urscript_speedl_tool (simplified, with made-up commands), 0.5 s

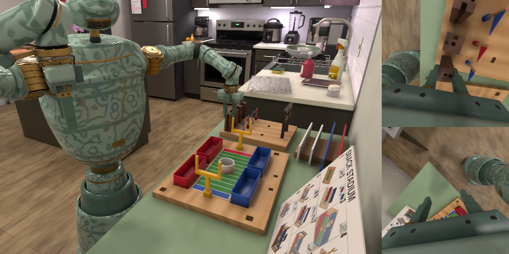R -272 219 535, 1 100 0, -53 1 85, 71. L 180 462 1149, 0 100 1, 86 0 -51, 31. Base. Camera 566, 0 41 91, 100 0 0

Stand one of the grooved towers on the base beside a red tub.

right: speedl(in_tool([0.000, 0.000, 0.000, 0.00, 0.00, 0.00]), a=5)
right: rq_move(91)
left: speedl(in_tool([-0.004, 0.000, -0.087, 0.00, 0.00, -0.01]), a=5)
left: rq_move(255)
set_base([0.000, 0.000, 0.000])
